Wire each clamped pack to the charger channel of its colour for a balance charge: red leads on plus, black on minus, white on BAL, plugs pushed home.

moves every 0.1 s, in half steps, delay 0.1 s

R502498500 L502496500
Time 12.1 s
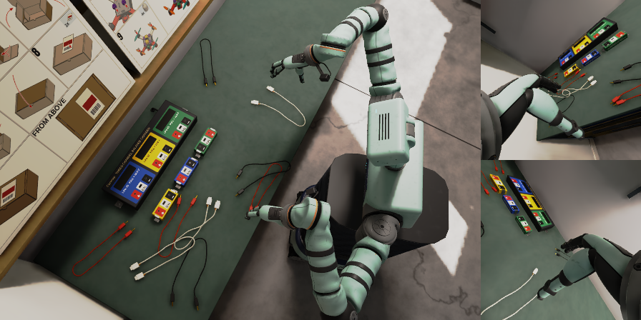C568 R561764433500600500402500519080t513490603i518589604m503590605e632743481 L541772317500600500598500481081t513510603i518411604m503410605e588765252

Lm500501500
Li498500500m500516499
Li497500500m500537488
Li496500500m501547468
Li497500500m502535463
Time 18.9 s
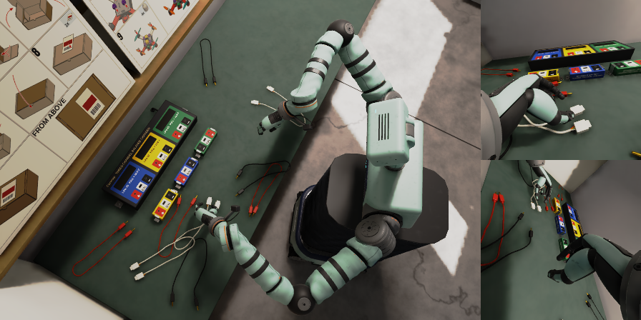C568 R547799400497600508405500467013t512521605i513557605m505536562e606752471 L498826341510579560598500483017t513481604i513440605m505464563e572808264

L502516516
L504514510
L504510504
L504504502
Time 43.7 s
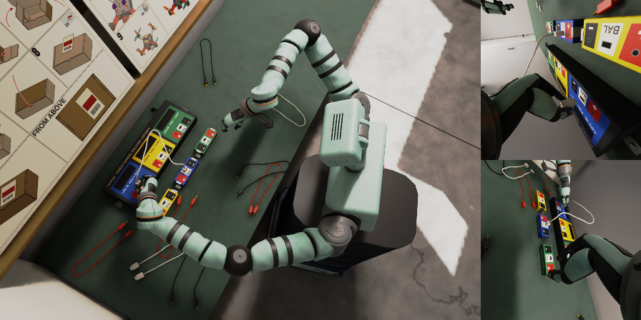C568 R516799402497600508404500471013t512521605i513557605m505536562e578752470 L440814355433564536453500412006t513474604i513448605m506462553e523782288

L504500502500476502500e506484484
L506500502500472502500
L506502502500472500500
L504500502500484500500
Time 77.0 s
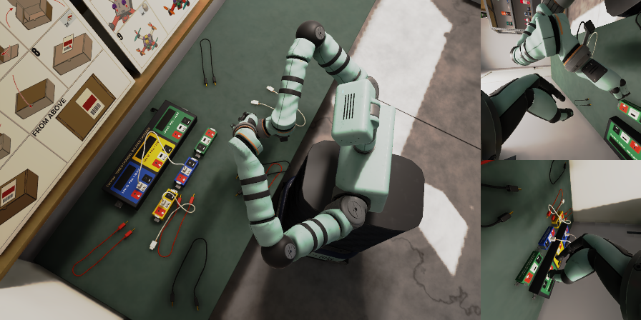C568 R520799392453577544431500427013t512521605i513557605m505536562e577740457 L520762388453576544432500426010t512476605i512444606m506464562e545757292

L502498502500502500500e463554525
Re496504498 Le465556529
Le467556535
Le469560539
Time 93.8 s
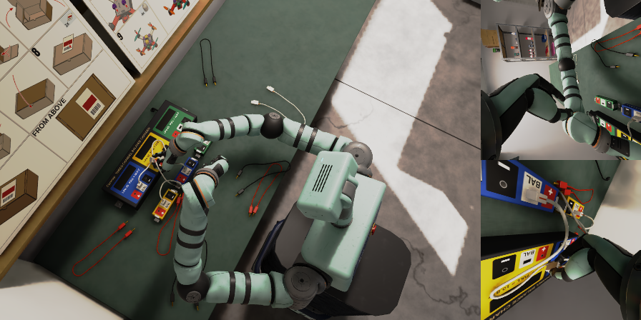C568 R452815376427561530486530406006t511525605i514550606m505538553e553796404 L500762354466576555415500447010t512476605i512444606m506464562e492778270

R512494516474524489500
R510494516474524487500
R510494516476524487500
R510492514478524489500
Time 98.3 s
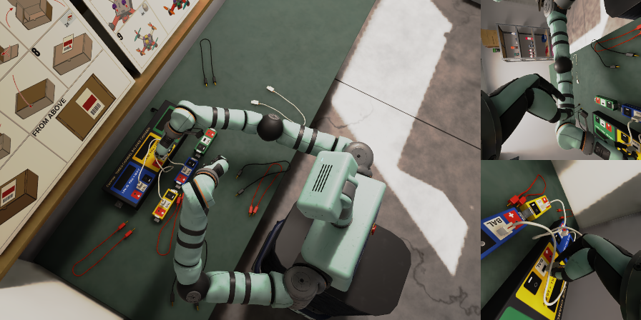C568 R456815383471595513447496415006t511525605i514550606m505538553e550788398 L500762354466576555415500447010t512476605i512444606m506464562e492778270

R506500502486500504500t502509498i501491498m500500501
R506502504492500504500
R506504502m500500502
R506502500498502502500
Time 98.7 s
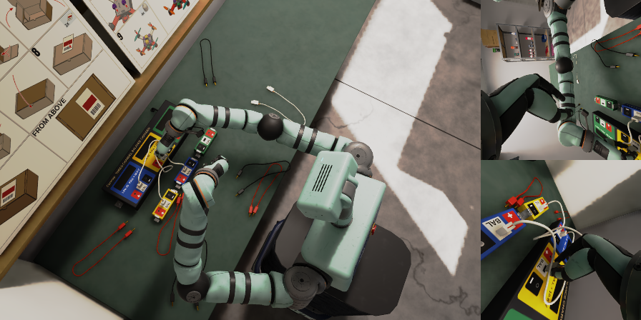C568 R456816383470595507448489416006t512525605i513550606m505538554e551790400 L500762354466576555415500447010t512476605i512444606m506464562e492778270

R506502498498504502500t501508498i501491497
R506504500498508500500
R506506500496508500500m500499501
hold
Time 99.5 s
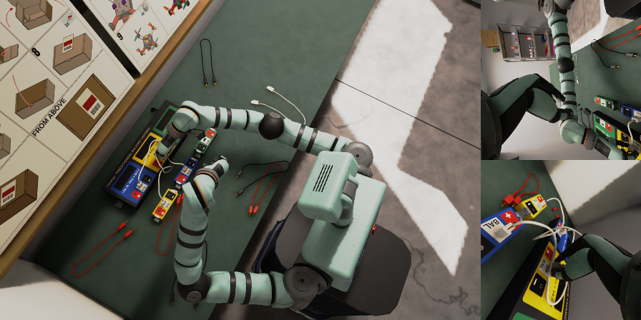C568 R456817383469595507443487419005t511525605i513550606m505537555e552793402 L500762354466576555415500447010t512476605i512444606m506464562e492778270

Rt503514496i502486495
R504502500
R504504502m500500499
R504508502498502500500
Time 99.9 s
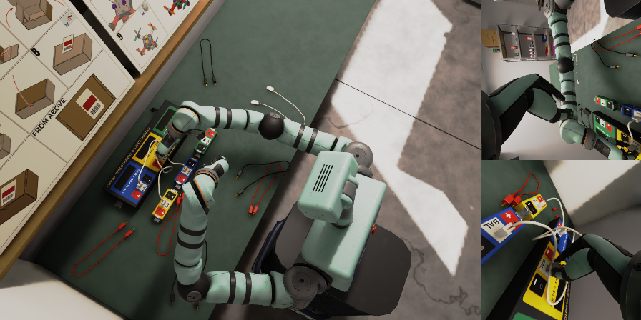C568 R456817383469595507443487419005t511525605i513549606m505538553e552794402 L500762354466576555415500447010t512476605i512444606m506464562e492778270

R504510500498506500500
R502512502498508500500
R502516502498508500500
R502516502498508500500
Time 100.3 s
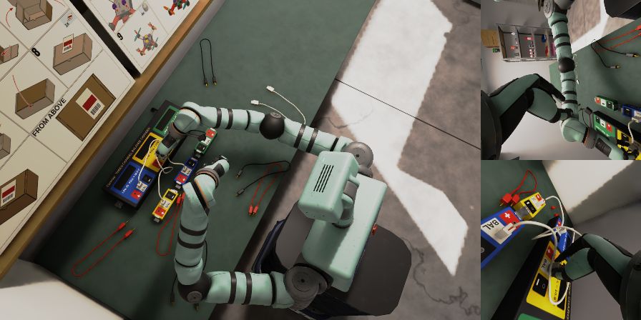C568 R456819383469595507439486422005t510525605i513549606m505538553e553796404 L501762354466576555415500447010t512476605i512444606m506464562e492778270

R504514502498508500500
R504516504496508500500
R502518504496508500500
R502518504
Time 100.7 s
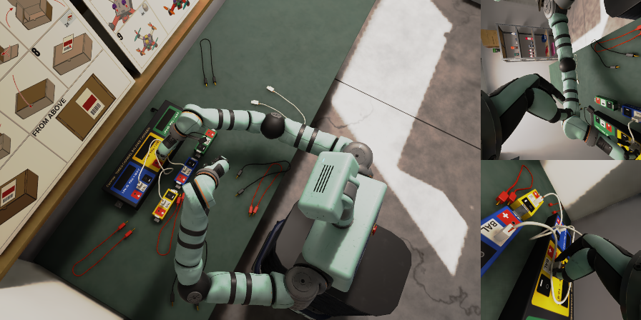C568 R457819383468595507435483426004t508527604i513550606m505538553e554798406 L501762354466576555415500447010t512476605i512444606m506464562e492778270

hold
hold
R504508500
R506500498500500500500t505508498i502489496m500500502
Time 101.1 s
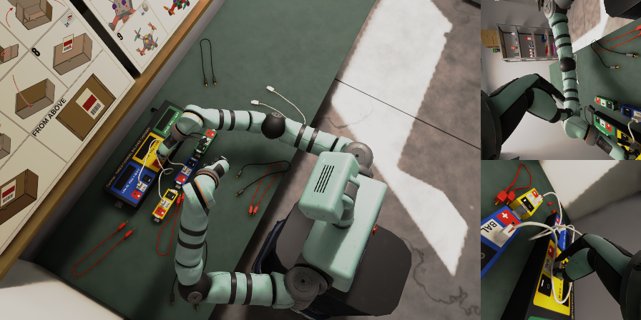C568 R457819383468595507434483427004t508528604i513551606m505538553e554799406 L501762354466576555415500447010t512476605i512444606m506464562e492778270

R504500500t505501500i501498498m500497504
R506498500t505496501i500504499m500499508
R510490498i500504499m500500507
R512478496t504496500i499503499m500501506
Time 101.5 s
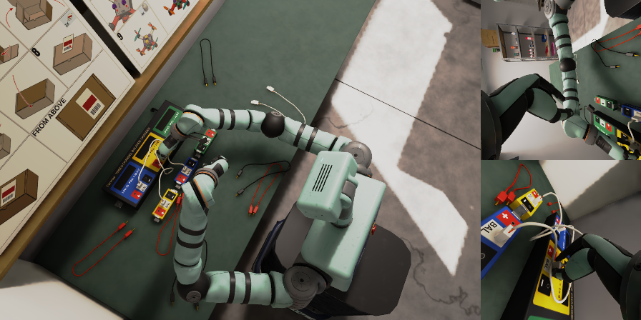C568 R457819383468595507434483427008t512525605i513554605m505536560e555799407 L500762354466576555415500447010t512476605i512444606m506464562e492778270

R512464498t501498500
R514456498m500501503
R516446496i500500501
R516444496
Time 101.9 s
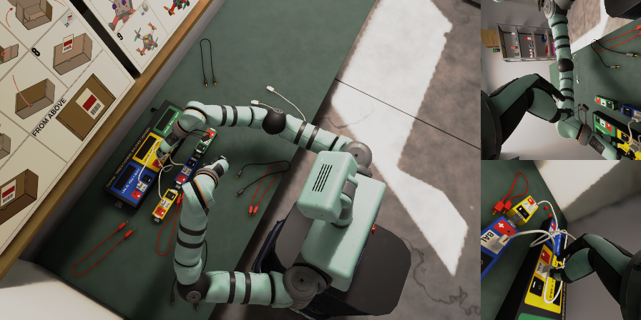C568 R459811383468595507434483427011t513523605i512556605m505537564e555796409 L500762354466576555415500447010t512476605i512444606m506464562e492778270

R510464498
R506488500498500500500m500500499
hold
Rm500499498
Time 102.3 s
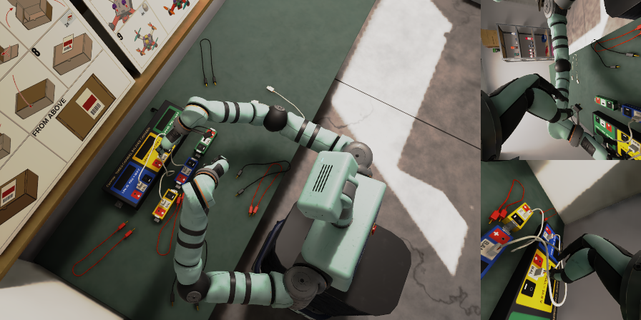C568 R461805383468595506434483427011t513522605i513556606m505537564e555792409 L500762354466576555415500447010t512476605i512444606m506464562e492778270

hold
hold
R502498500
R500498500
hold
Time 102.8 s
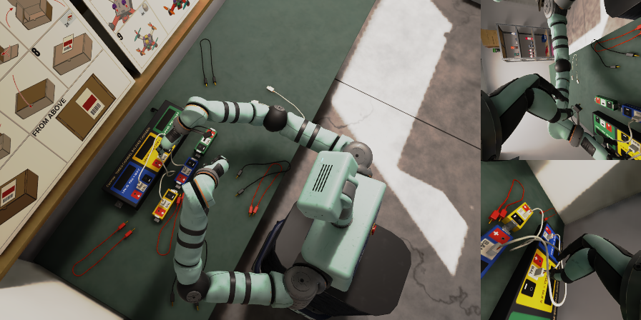C568 R460805383468595506434483427011t513522605i513556606m506536562e555792409 L500762354466576555415500447010t512476605i512444606m506464562e492778270

hold
hold
B500496500
B500483500
B500468500
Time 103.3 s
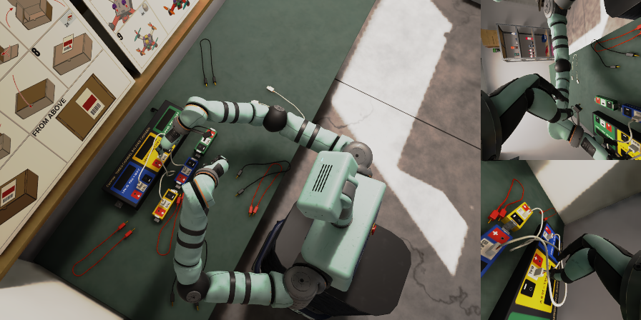C568 R460805383469595506434483427011t513522605i513556606m506536562e557792412 L500762355466576555415501447010t512476605i512444606m506464562e494778273

B501459499
B501461499
B500472499
Rt499500500
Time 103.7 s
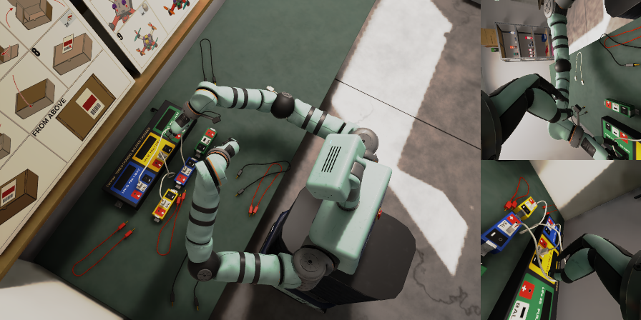C568 R469805401468595505434481427008t515525604i513556606m506536562e564792426 L510762373466577554415499447010t512476605i512444606m506464562e501778287

Rt496496501
Rt494494501
Rt496495501
Rt497496500
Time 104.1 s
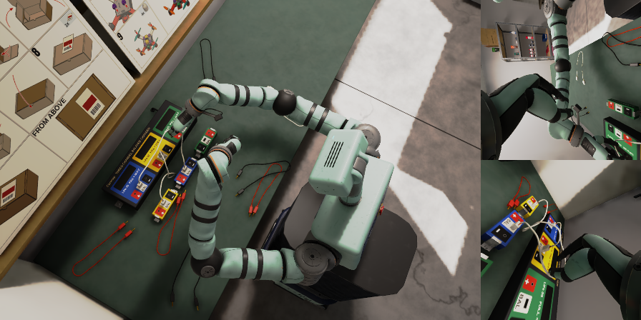C568 R468805399469595506434483427009t512524605i513556606m506536562e564792426 L508762370466576555415501447010t512476605i512444606m506464562e501778287

hold
hold
Rt498497500
hold
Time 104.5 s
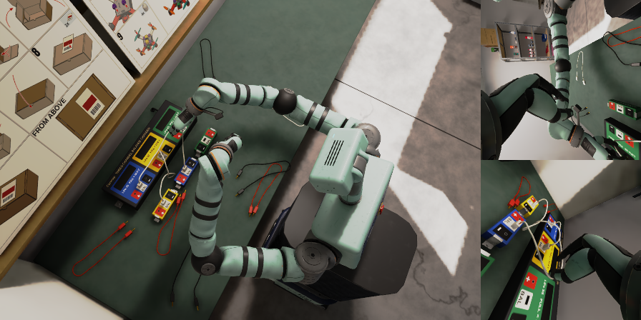C568 R469805400468595506434482427010t512523604i513556606m506536562e564792426 L510762372466576555415500447010t512476605i512444606m506464562e501778287

hold
Rt499498500
L494504504498494496500
L474522511492484486500e500500496
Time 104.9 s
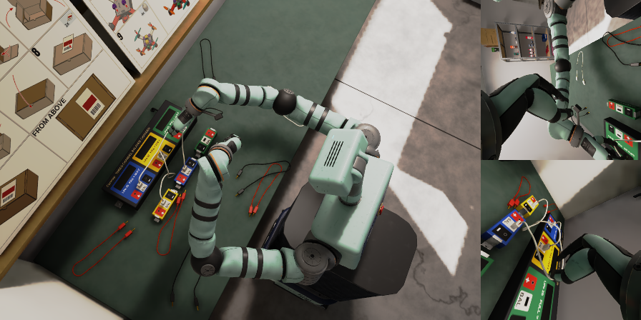C568 R469805400468595506434482427011t512523604i513556606m506536562e564792426 L509762372466577555415501447010t512476605i512444606m506464562e501778287

Rt499498501 L444544517485468474500e500496490
L412566514479450463500e502492480
Rt500499501 L382590503477434457500e503488474
Rt500499500 L354608482477418453500e503492472
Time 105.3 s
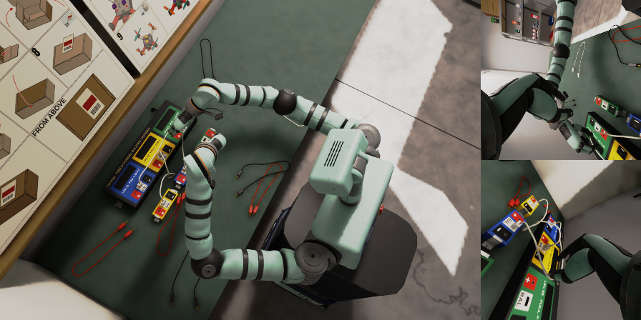C568 R469805400468595506434482427011t512522605i513556606m506536562e564792426 L493775374472590534436510424010t512476605i512444606m506464562e501776283

L331620450479404453500e503496470
L320620412483398460500e505492466
L323612376487396468500e505494466
L338596352491398478500e507496466
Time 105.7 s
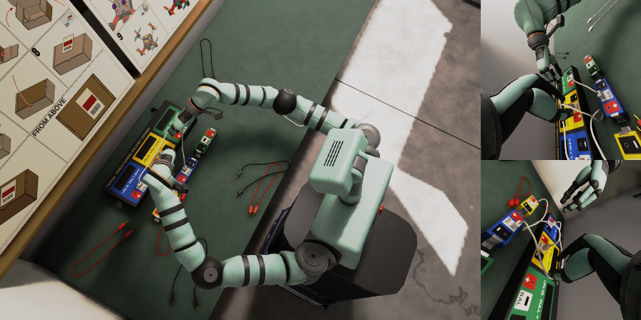C568 R469805400468595506434482427010t513523605i513556606m506536562e564792426 L456802359492599507507507400010t512476605i512444606m506464562e502774275

Rt499499500 L364574345494408488500e507498468
L397548359496426496500e505500476
L433528392496448500500e502502488
L466514437498470502500e498502498
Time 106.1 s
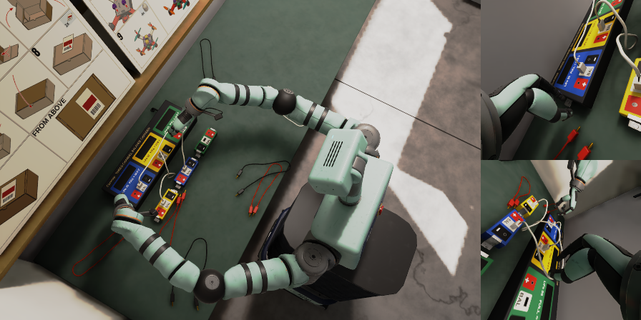C568 R469805400468595506434483427010t513523605i513556606m506536562e564792426 L429818327501600501564500423010t512476605i512444606m506464562e504774268

L491502476
L500496496498498502500
hold
hold
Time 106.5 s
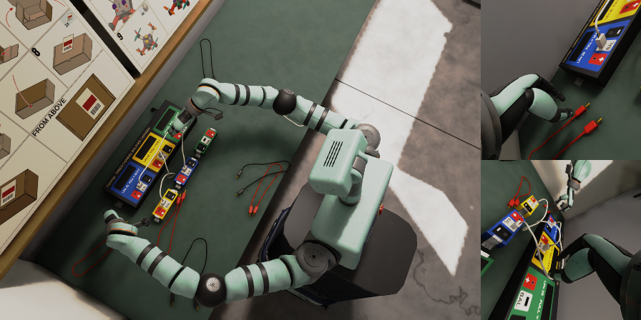C568 R469805400468595506434483427010t513523604i513556606m506536562e564792426 L425819322500600500571500429010t512476605i512444606m506464562e504773267

hold
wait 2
L506494502
hold
hold
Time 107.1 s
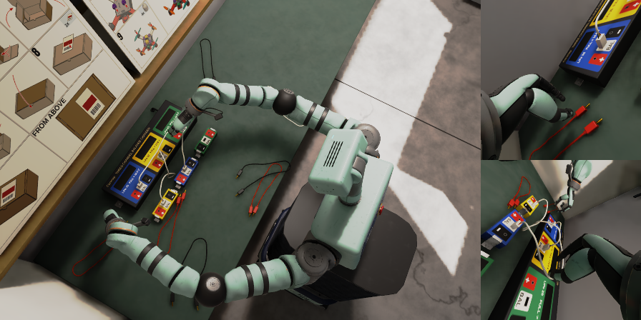C568 R469805400468595506434483427010t513523604i513556606m506536562e564792426 L425819322500600500570500429010t512476605i512444606m506464562e504773267

L504500500i500501500
Rt499500500 L504514500t500503500i500499500
L504528500
L506534498t500502500
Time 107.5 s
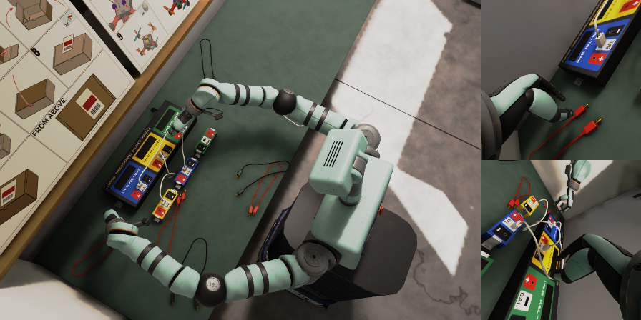C568 R469805400468595506434483427010t513523604i513556606m506536562e564792426 L425821322500600500571500429011t512478605i512444606m506464562e504775267

L506534498
L504528498
L504522500
L504518500
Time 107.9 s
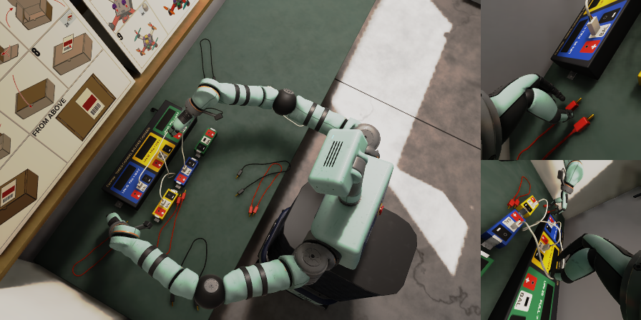C568 R469805400468595506434483427010t512523604i513556606m506536562e564792426 L425829321500600500570500429013t512479605i513443606m506464562e504778266

Rt500499500 L504512500
L504504500
hold
Rt499498500 L504498500500500498500i500499500
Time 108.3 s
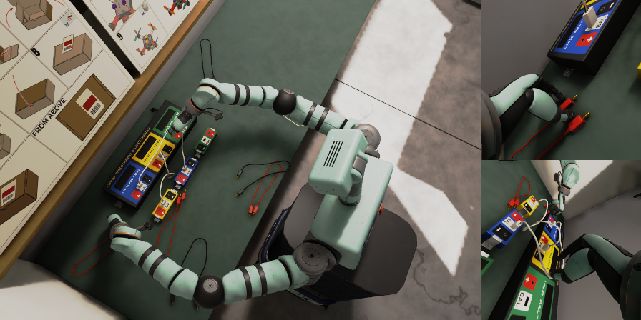C568 R469805400468595506434483427010t513524604i513556606m506536562e564792426 L425832321500600500570500429013t512479605i512443606m506464562e504779266

hold
L504498502500500500500
hold
Rt499499501 Lt500496500i500503500
L504496500t500494500i500505500
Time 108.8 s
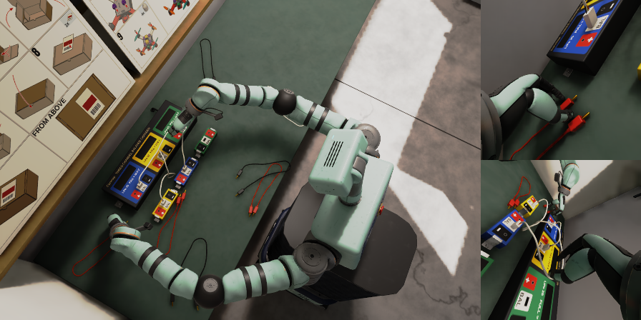C568 R469805400468595506434483427010t513523604i513556606m506536562e564792426 L425832321500600500571500429013t512479605i513443605m506464562e503779266

Li500506500
Lt501495500i501507500
Lt500495500i501507500
Lt500495500i501507500
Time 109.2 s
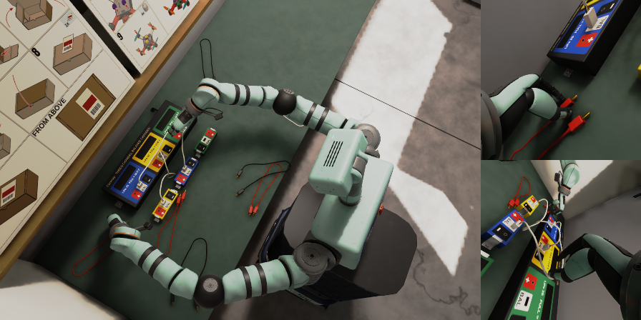C568 R469805400468595506434483427010t513523605i513556606m506536562e564792426 L425832321500600500571500429004t513472605i513449606m506464562e504779266

Rt499499500 Lt500499499i500504499
Lt501493497i502510496m500500499
Rt499499499 Lt502486494i503516493m500500497
Lt502481493i503518492
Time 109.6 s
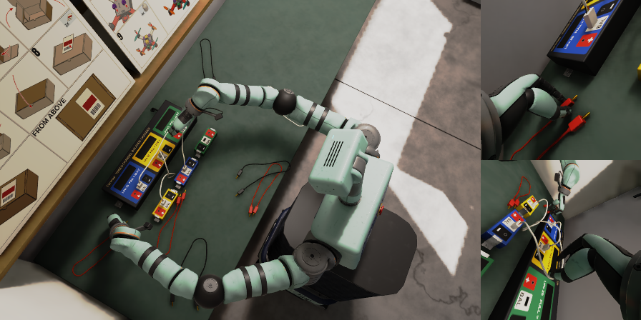C568 R469805400468595506434483427010t513523605i513556606m506536562e564792426 L425832321500600500571500429001t513472604i513452606m506464562e504779266

Li503517493m500500497
Lm500500497
Rt500499500 Lt504484494
Lt507485494i495516492m500500497
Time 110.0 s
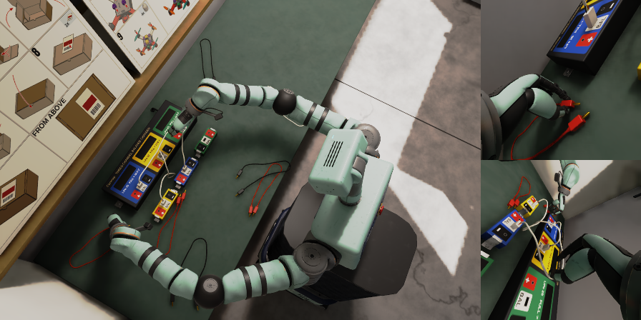C568 R469805400468595506434483427010t513523604i513556606m506536562e564792426 L425832321500600500571500429000t509468603i522454605m506464558e504779266

Lt510486495i495516492
hold
Rt499499501 Lt511483494i502516493m500500498
hold
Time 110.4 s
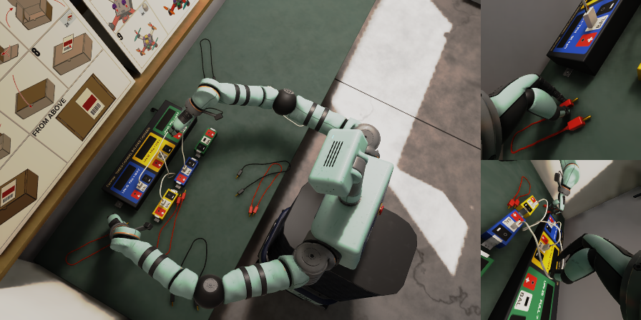C568 R469805400468595506434483427010t513523604i513556606m506536562e564792426 L425832321501600500570500429001t514471604i513453605m506464555e504779266

Lt503482493i503515494m500499498
L506492500
L508478500500502500500t500482493i501517493m500499499
L510466500500508500500
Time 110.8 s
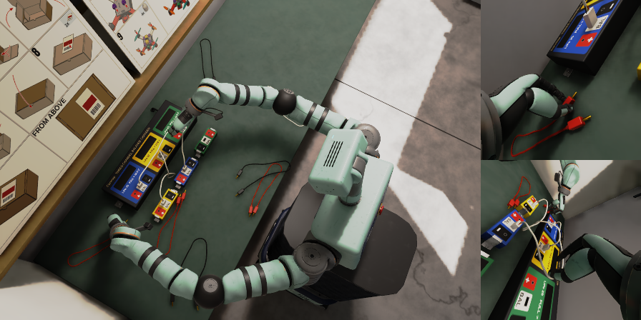C568 R469805400468595506434483427010t513523605i513556606m506536562e564792426 L426831321501600500570500429001t517471604i516452606m506463553e504778266

L512466500500520502500
L516472500500528500500i499518491
Rt499499500 L520478498500532500500
L524482499500536500500
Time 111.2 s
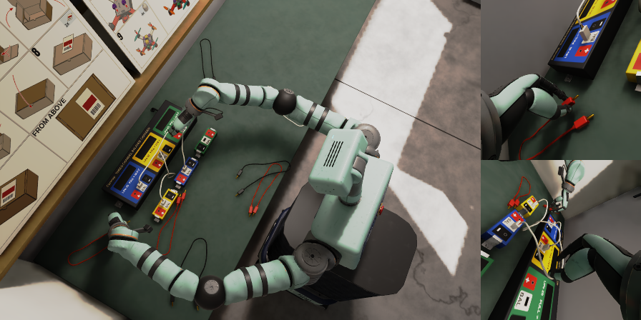C568 R469805400468595506434483427010t513523605i513556606m506536562e564792426 L428825321500600500558500418001t515470604i514452605m506462553e504777265

L528484499500536500500t502483493i503516493
L530484499500536500500
L530486499500538500500
L532490499500538500500
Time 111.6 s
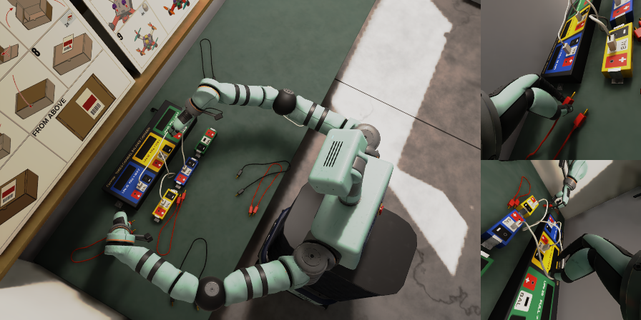C568 R469805400468595506434483427010t513523605i513556606m506536562e564792426 L433822321500600500533500405001t516470604i513452605m506462553e504777265

L534492499500536500500
L536492499500536498500
L536492497500536498500
Rt499499499 L538492497500536500500t500484494i503517493
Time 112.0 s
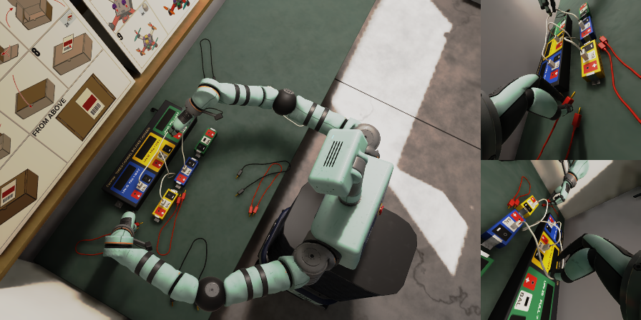C568 R469805400468595506434483427010t513523605i513556606m506536562e564792426 L440821320500600501504501400000t516470604i513451605m506462553e504777265

L538492497500536500500
L540492499498538500500
L540494499498538500500
L540494497500536500500
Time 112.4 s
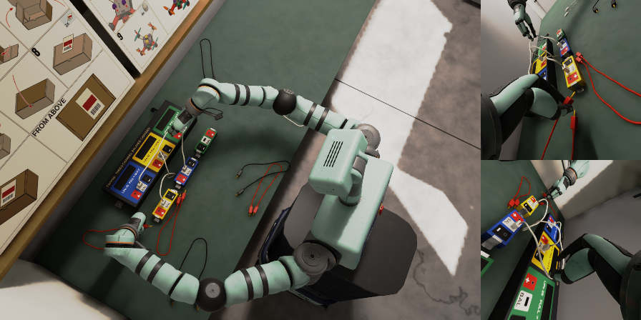C568 R469805400468595506434483427010t513523604i513556606m506536562e564792426 L448820319500600500476500403001t516470604i513451605m506462553e505776264

Rt500499501 L540494497500536500500
L540494497500536498500t499484494
L542496497500536498500
L542496497500536500500
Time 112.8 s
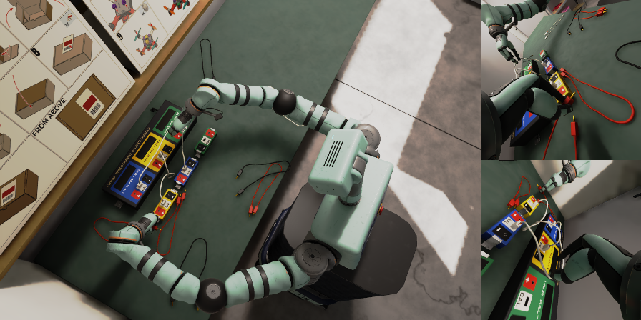C568 R469805400468595506434483427010t513523604i513556606m506536562e564792426 L456820319500600501450501414001t515470604i513451605m506462553e505775263

L542496497498538500500
L542496499498538500500
L540496499500536500500
L540496497500536498500
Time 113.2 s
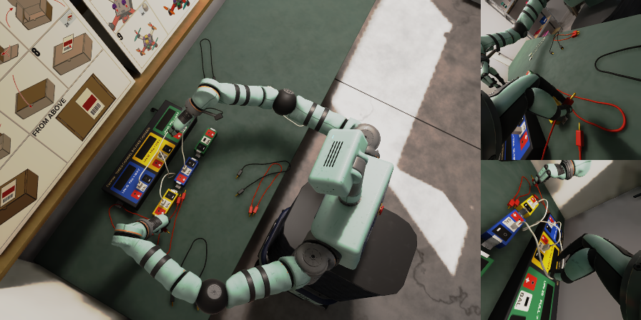C568 R469805400468595506434483427010t513523604i513556606m506536562e564792426 L464820318500600500427500432001t515470604i513451605m506462553e506774263

Rt499499500 L540496497500536498500
L542496499500536500500
L542498497500536500500
L540498497498536500500
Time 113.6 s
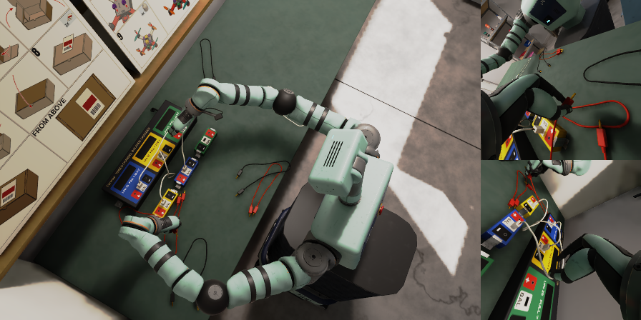C568 R469805400468595506434483427010t513523604i513556606m506536562e564792426 L473820317500600501411500455001t515470604i513451605m506462553e506772262

L538498497498538500500
L538498499500538500500
L536498499500536500500t499483494
L536498497500536500500e500486510
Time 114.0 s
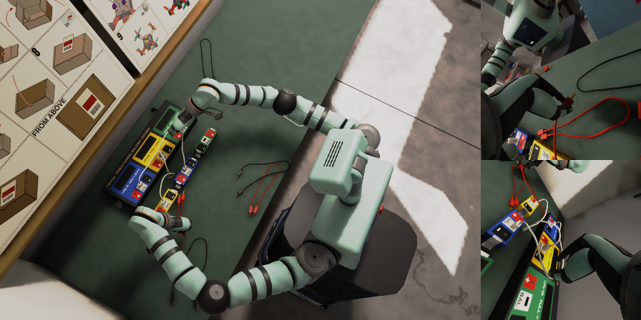C568 R469805400468595506434483427010t513523604i513556606m506536562e564792426 L481820317500600500402500482001t515470604i513451605m506462553e507770262

L536500497500536498500
Rt499498501 L534500499500536498500
L532500499500536500500
L530500499498536500500
